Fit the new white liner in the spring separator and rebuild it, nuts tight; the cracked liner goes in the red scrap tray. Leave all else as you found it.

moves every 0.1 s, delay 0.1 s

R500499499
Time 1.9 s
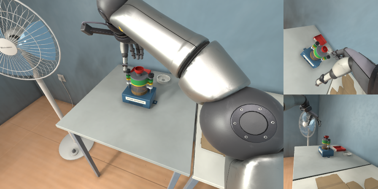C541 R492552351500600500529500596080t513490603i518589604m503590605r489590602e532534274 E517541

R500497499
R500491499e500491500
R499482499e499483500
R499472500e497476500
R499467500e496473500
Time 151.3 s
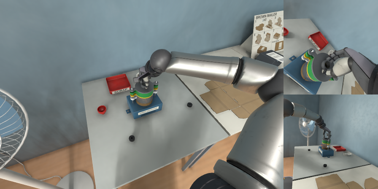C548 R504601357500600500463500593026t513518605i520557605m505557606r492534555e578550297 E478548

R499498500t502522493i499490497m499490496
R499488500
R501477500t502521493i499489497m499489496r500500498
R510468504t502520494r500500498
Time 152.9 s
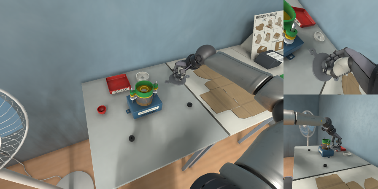C548 R547611377500600500463500593022t512521604i520557605m504556605r492536547e591563289 E478548

R501563500
R499557499
R499549499
R500536499
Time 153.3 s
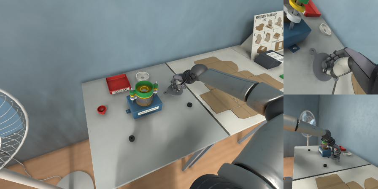C548 R548633377500600500463500593022t512521604i520557605m504556605r492536546e589566292 E478548

R499525499
R499513499
hold
R500501499
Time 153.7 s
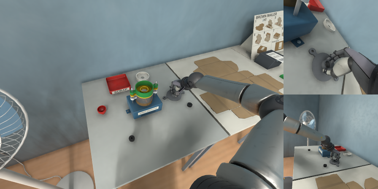C548 R548639377500600500463500593022t512521604i520557605m504556605r492536546e588567294 E478548

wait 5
R500500499
hold
hold
Rt501511498i499494499m500495499
Rt501500500i500499500m500499500
Rt500499500i500502500m500501500
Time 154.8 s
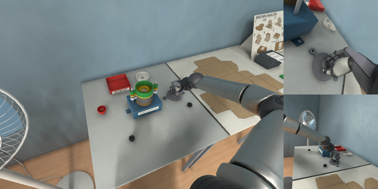C548 R548639377500600500463499593023t512521604i520557605m504556605r492536546e588567294 E478548

Rt500498500i500503500m500503500
Rt500497500i500504500m500504500
Rt500493500i500508500m500508500r500499502
Rt500492500m500508500r500498505
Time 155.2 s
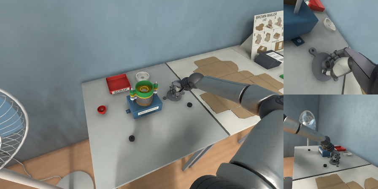C548 R548640377500600500463500593030t512518605i520561605m504560605r492536546e588567294 E478548

Rt500492500m501506500r500497505
Rt500497500r500499505
Rt501500500r500500504
Rt500502500r500501504
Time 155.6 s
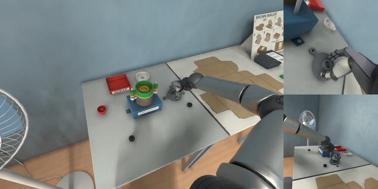C548 R548640377500600500463500593044t512510605i520566605m505567605r492533552e588567294 E478548

hold
R499494499r500500501
R499485499
R499481499
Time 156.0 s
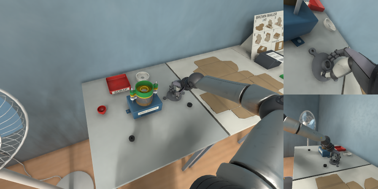C548 R548639377500600500463500593042t513512605i520567605m505567605r492534555e588567293 E478548

R499484499
hold
hold
hold
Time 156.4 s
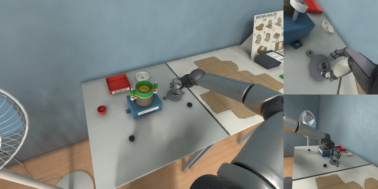C548 R548635377500600500463500593042t513512605i520567605m505567605r492534555e589567292 E478548

hold
Rt500499500i500503500
Rt500489501i500514499m500508500r500500505
Rt499473496i499529493m499523496r499506523
Rt498464489i498536487m499534491r497540541
Rt499468485i498530486m498531489r495568530
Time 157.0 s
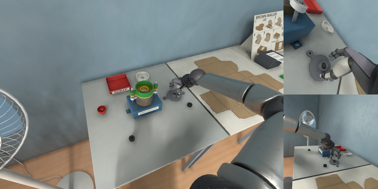C548 R548635377500600500463500593064t512501605i520580604m505575605r493534563e589567292 E478548

Rt499481487m499521491r496565511
Rt502492492m499512492r502539494
Rt502497496r503518492
Rr503509495
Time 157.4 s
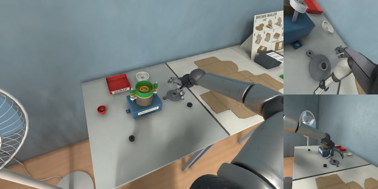C548 R548635377500600500463500593080t511470590i518610591m504608593r487602593e589566292 E478548

R495495498t500506506i500489508m500490508r501493506
R486488494t500511509i500486510m500489509r500489509
R474478488t500511508i500490507m500489508r500489508
R462468483t500508505i500494503
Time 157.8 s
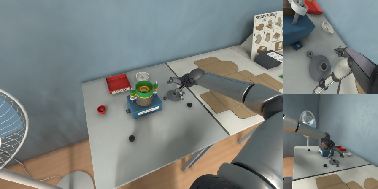C548 R546633376500600500463500593080t512476595i518600598m504601598r489600596e589566292 E478548

R453460479i500498501m500497502e498489500
R448456477t500498499i500497502m500499500e495487503
R445454476t500493496i500499501m500499501e491484506
R445454475t500499500
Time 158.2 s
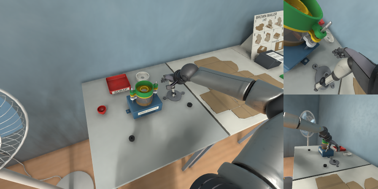C548 R533622371500600501463499593080t513481599i518596600m504597601r489597598e589563292 E478548

R445454475499500499500t500503502
R445454475t500504502
R448465476t500504502
R453485479t500507502i500495502m500497501
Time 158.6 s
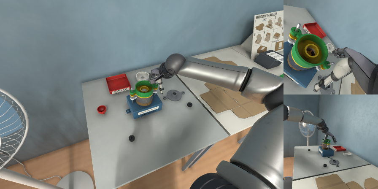C548 R516607363500600500463500593080t513481599i518596600m504597601r489597598e583555295 E478548

R464505484t500499500i500501500m499500500
R478517490t500499500m500501500e489501510
R490518495i500503499e496505506
R497512498
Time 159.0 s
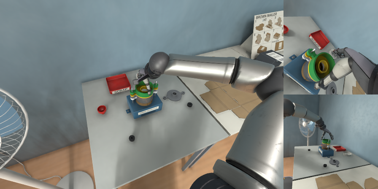C548 R503606357501600500463501593080t513483600i518596601m503596602r489597598e577549299 E478548

hold
hold
hold
hold
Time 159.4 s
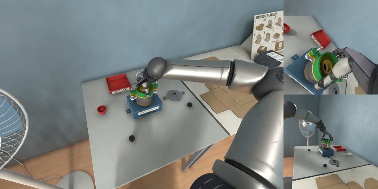C548 R503609357501600500463501593080t513482600i518596601m504597602r489597598e576551299 E478548

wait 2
Rt500507504i500492504m500494503r500495503
hold
Rt500507503i500492504m500494503r500495503
Rt500506502i500494502m500495501r500494502
Rt500501500i500499500m500495501r500494501
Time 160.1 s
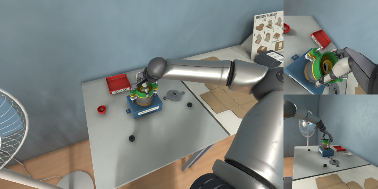C548 R503609357501600500463501593080t512487602i518590604m504591604r489592601e576551299 E478548

Rr500495500
Ri500502499m500494500r500495500
Rr500495500
Rm499500500r500498500
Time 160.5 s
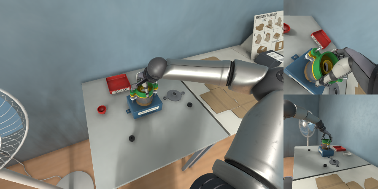C548 R503609357501600500463501593080t513488602i518589604m504586605r490586602e576551299 E478548

Rt500509502i500497501m500499500
Rt500517504i500492503m500496501
Rt500522504i499488503m500493501
R499493499m500492501r500499500
